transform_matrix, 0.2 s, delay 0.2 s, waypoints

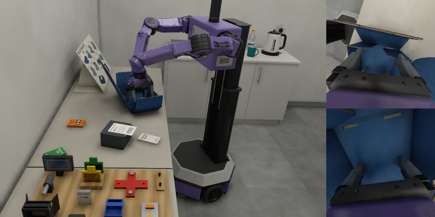R 514 6 15, 0 0 -100, -100 -5 0, 94. L 520 154 102, -15 -1 -99, 99 5 -15, 94. Base. Camera 956 1496 793, -34 -81 -47, -93 36 6
right matrix: 0.053 -0.999 0.001 0.514 -0.999 -0.053 -0.001 0.006 0.001 -0.001 -1.000 0.015; gripper: 0.094
left matrix: -0.054 0.987 -0.153 0.520 0.999 0.053 -0.011 0.154 -0.003 -0.154 -0.988 0.102; gripper: 0.094
base: 0.000 0.000 0.000

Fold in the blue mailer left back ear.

right matrix: 0.050 -0.999 -0.003 0.514 -0.999 -0.050 -0.003 0.006 0.003 0.004 -1.000 0.004
left matrix: -0.047 0.999 -0.005 0.509 0.999 0.047 -0.001 0.147 -0.001 -0.005 -1.000 0.083
